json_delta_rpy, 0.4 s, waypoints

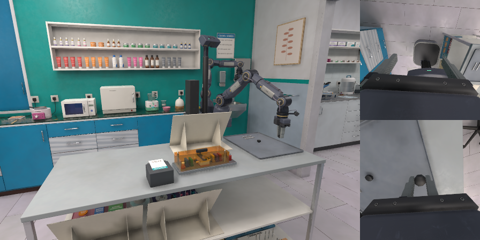R 194 -732 128, 0 1 -100, -20 -98 -1, 26. L 420 151 384, 0 0 -100, 0 -100 0, 110. Base. Camera -764 -1747 537, 26 94 -23, 96 -27 -1

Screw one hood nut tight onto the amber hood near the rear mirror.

{"right": {"position": {"x": 0.0, "y": -0.6, "z": -0.3}, "rotation": {"roll": 0.0, "pitch": 0.0, "yaw": -0.1}, "grip": 0.15}, "left": {"position": {"x": 0.4, "y": -0.2, "z": 0.0}, "rotation": {"roll": 0.0, "pitch": 0.1, "yaw": 0.0}}, "base": {"forward": -34.7, "left": -1.1, "turn_left": 0.0}}
